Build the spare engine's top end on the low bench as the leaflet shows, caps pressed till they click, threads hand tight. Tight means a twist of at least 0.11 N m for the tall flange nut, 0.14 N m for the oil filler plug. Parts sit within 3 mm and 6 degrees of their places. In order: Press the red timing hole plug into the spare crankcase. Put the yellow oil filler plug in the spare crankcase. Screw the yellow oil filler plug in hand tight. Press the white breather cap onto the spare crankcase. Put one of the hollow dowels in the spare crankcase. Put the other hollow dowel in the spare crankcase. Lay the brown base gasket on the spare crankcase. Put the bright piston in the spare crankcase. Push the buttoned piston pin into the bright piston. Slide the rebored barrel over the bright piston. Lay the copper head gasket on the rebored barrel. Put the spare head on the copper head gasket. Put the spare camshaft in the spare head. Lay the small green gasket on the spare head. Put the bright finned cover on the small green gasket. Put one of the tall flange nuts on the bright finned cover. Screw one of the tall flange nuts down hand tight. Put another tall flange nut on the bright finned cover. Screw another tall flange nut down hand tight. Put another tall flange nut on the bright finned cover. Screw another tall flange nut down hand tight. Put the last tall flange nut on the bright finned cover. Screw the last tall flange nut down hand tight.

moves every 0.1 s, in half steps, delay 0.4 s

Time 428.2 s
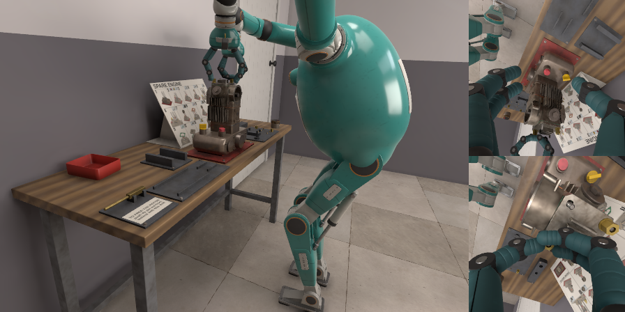C520 R499526546501600501400501491000t500490630i512498626m488514633e533472611 L492519482500597525400500500063t500541645i512461647m488461647e534459405

hold
hold
hold
hold
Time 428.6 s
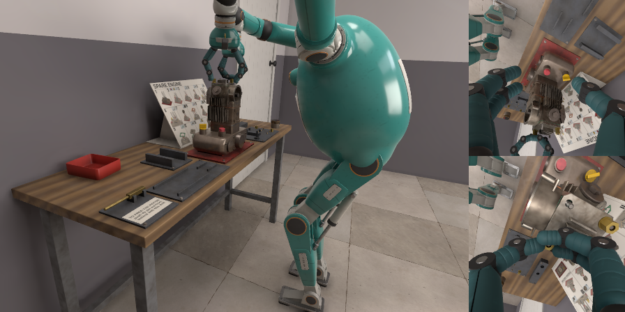C520 R499526546500600501400500493000t500490631i512498626m488514633e533472611 L492519482500597525400500500063t500541645i512461647m488461647e534459405

hold
R498502499500506500500
R496502499500510500500
R496502499500510500500
R497502500500510500500
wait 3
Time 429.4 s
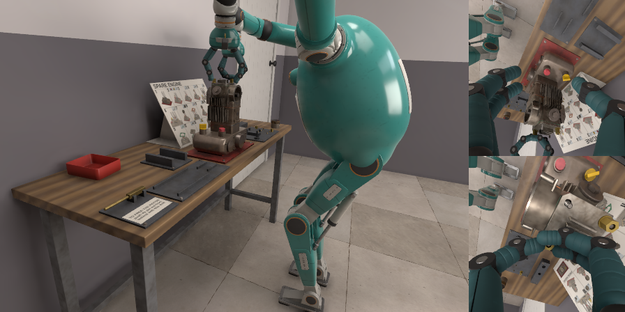C520 R498525546501600501400501497000t500489631i512498626m488514633e533472611 L492519482500597525400500500063t500541645i512461647m488461647e534459405

hold
hold
Rm500476482
hold
hold
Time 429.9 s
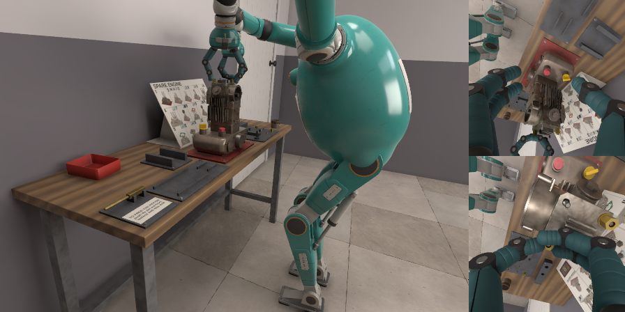C520 R498525546501600500400501500000t500489631i512498626m488514633e533472611 L492519482500597525400500500063t500541645i512461647m488461647e534459405

Rt500514491i500496497m500480486
R497500500t500505497i500498499m500492495
R497500500500500500500t500499500i500501500m500501500
R498498499t500498500i500502500m500502500
R498492499t500497500i500504500m500504500
R502484504t500495500i500507501m500506500
R510470529500492500500t500493499i500515502m500506499
R522462559500480500500t500495499i500514503m500501499
R530476591500458500500i500511503m500499499
R536498611500438500500t500500499i500506502m500498499
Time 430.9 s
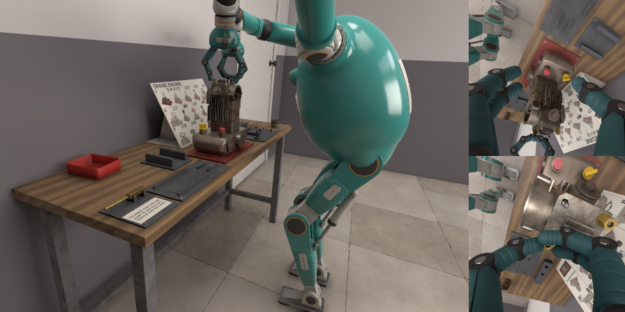C520 R498525546501600500400501500003t500487631i512500627m488515633e533472611 L492519482500597525400500500063t500541645i512461647m488461647e534459405

R543516619500426500500e566520602
R548526613501424498500e573522595
R556544602501422498500e576534587
R564560590501422498500e578538576
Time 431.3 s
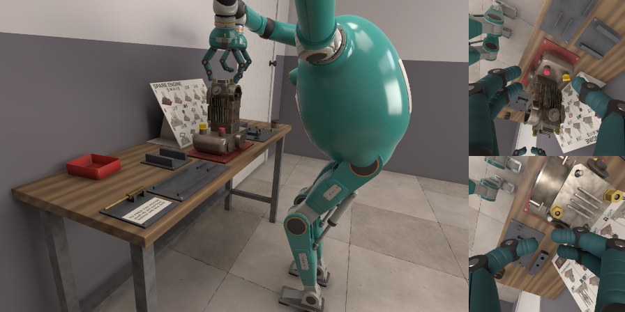C520 R503519560500600500403500478018t500481630i512515630m488518632e541471627 L492519481500597525400500500063t500541645i512461647m488461647e534459405

R567572577501424498500
R568578568500424500500
R571584565500426500500
R571584565501426498500
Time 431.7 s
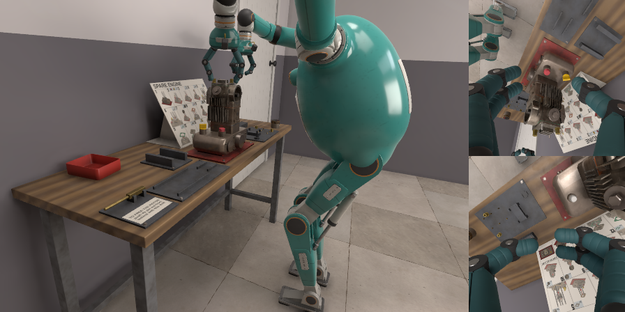C520 R514526583501600500430501429018t500482629i512516630m488518631e558478646 L492519482500597525400500500063t500541645i512461647m488461647e534459405

R572584566501426498500
R571582565500426500500
R572582563500426500500e599498524
R571584565500426500500e596492515
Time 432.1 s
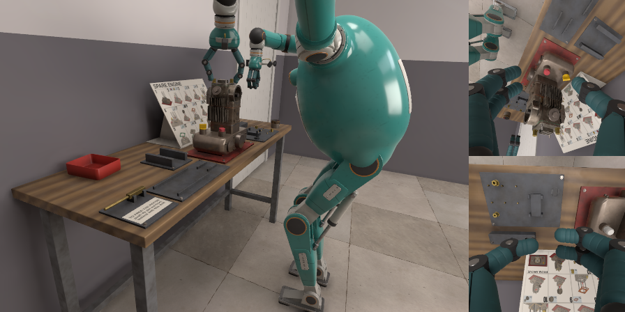C520 R529543598501600500478501402018t500482629i512517630m488518631e577486658 L492519482500597525400500500063t500541645i512461647m488461647e534459405

R568586562500426500500
R560588559500428500500
R543584545500436500500
R523572529502450501500
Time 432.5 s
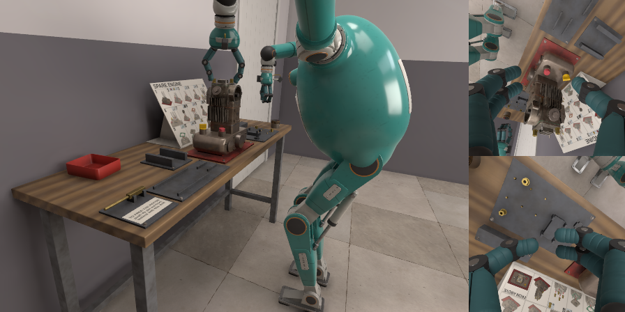C520 R545561612501600500532500405018t500482629i512517630m488518631e598487664 L492519482500597525400500500063t500541645i512461647m488461647e534459405

R509544515502470501500
hold
hold
hold
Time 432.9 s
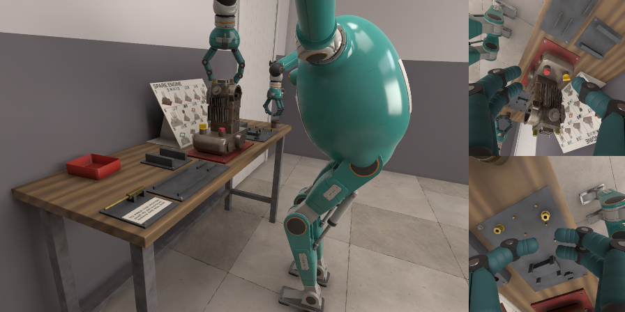C520 R556579623501600500573499432018t500482629i512517630m488518631e609490664 L492519482500597525400500500063t500541645i512461647m488461647e534459405

R500522500
R500544500
R501548498
R500536500500500500500
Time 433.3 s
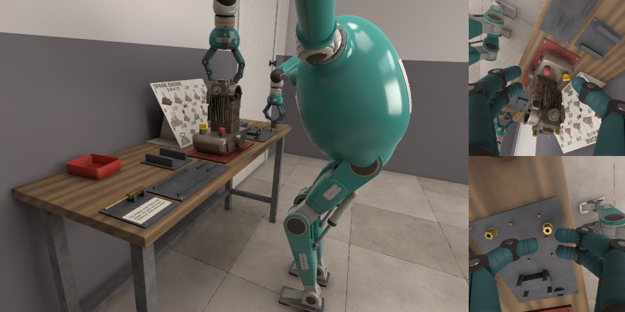C520 R556583624500600500579500438018t500482629i512517630m488518631e609490664 L492519482500597525400500500063t500541645i512461647m488461647e534459405

R498532499
R498530499
R500520500
hold
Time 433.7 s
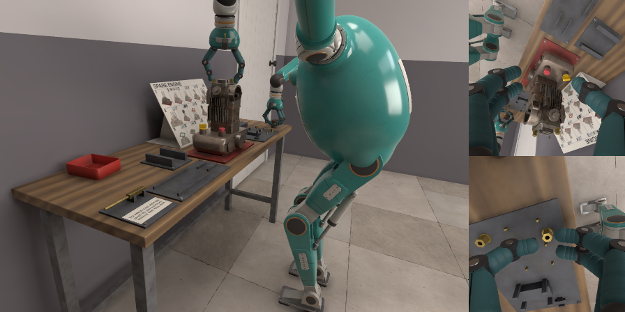C520 R556591624501600500579500438018t500482629i512517630m488518631e607496664 L492519482500597525400500500063t500541645i512461647m488461647e534459405

hold
hold
Rt500506500i500496500m500495499
hold
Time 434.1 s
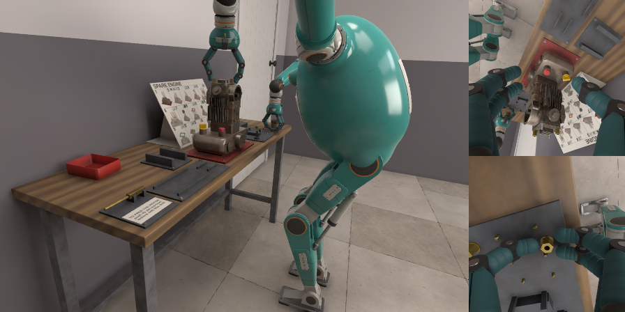C520 R556596624501600500579500438018t500482629i512517630m488518631e606499664 L492519482500597525400500500063t500541645i512461647m488461647e534459405

Ri500495500m500495500
Rt500503500i500495500m500495500
Rt500500501i500495500m500498500
Rt500498500i500495500m500501500
Ri500495500
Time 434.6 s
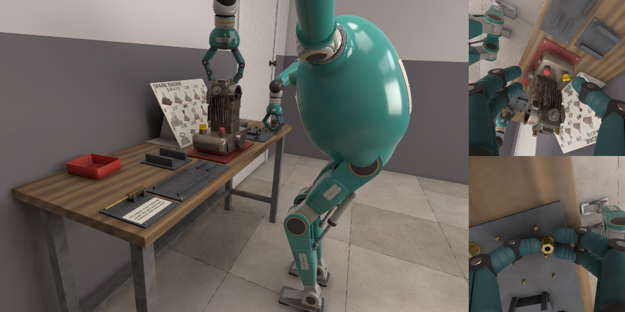C520 R556596624501600500579500438010t500487629i512514630m488514630e606499664 L492519482500597525400500500063t500541645i512461647m488461647e534459405

Ri500495500
Rt500502499i500500499m500498499
Rt500505498i500500499m500495498
Rt500504500i500499500m500496500
